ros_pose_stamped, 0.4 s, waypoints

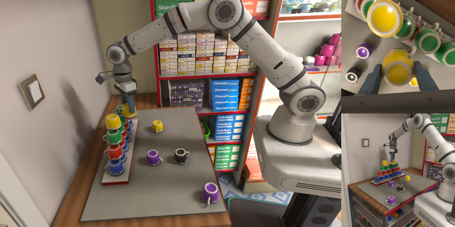R 699 48 1037, -1 0 -100, 75 -66 -1, 53. Base. Camera 366 706 1441, 20 -83 -53, -98 -21 -4
pose: {position: {x: 0.6990, y: 0.0483, z: 1.0365}, orientation: {x: -0.912, y: -0.411, z: 0.003, w: 0.002}}
gripper: {position: 0.0534}
base: {forward: 0.0000, left: 0.0000, turn_left: 0.000}

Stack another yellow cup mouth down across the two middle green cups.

pose: {position: {x: 0.7564, y: 0.0528, z: 1.0444}, orientation: {x: -0.870, y: -0.494, z: 0.000, w: 0.000}}
gripper: {position: 0.0438}
base: {forward: 0.0002, left: 0.0000, turn_left: 0.000}
